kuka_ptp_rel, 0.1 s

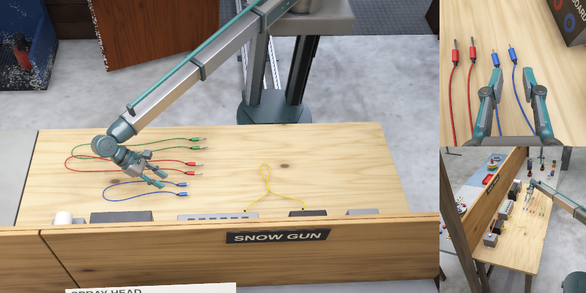R joints 45 83 290 287 41 -108 62, 809 -568 81, 17 73 -67, 98 -22 0, 29. Torso joints 671. Base. Camera 1583 -430 1328, -59 4 -81, 5 100 2

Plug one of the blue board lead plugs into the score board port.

; hold
